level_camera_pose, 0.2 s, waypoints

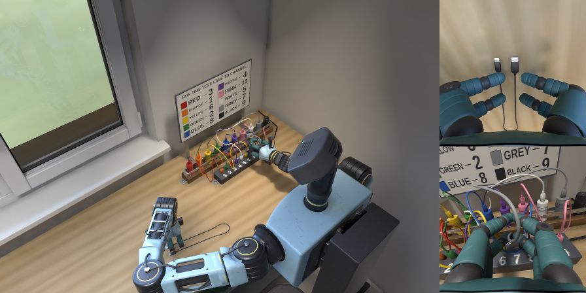R 134 1189 1220, -62 19 76, 78 17 60, 0, tips 19 -4 131, 19 6 132, -19 8 131, -19 -8 132. L -201 1254 754, 0 100 0, -39 0 92, 20, tips 19 18 109, 19 -18 109, -19 -18 109, -19 18 110. Base. Camera 1294, -1 70 71, 100 2 0
R533797555438519576578517560000t500500500i500500500m500500500r500500500 L450813439500600500461500592020t500500500i500500500m500500500r500500500 B500500500

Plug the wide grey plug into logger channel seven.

R533799555438519576578517560000t500513494i500479489m500481491r500518491 Lm500499500r500499500
